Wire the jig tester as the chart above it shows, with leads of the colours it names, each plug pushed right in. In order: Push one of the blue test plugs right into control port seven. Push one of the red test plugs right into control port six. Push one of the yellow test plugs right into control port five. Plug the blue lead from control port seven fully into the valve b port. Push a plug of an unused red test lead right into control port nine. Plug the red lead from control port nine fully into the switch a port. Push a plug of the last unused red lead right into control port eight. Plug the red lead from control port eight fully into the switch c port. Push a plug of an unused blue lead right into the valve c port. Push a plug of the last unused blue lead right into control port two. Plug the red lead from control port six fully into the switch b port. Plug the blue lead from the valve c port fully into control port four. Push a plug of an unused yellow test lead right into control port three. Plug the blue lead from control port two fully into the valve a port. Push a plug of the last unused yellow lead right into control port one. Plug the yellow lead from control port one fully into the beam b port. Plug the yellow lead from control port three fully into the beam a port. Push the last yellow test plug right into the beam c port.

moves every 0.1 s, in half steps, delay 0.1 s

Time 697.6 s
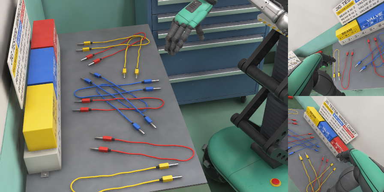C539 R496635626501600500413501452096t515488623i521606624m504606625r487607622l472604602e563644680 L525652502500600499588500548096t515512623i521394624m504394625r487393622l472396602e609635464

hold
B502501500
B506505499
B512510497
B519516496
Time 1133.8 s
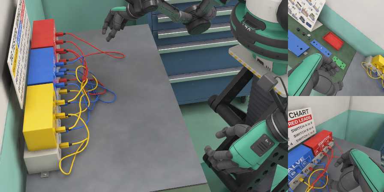C539 R460676560448583480465501594022t515521624i515573625m506544574r490540566l479539560e544685597 L532654401453557567556461573025t515474624i521433626m504433625r488432622l473431609e652605403

done
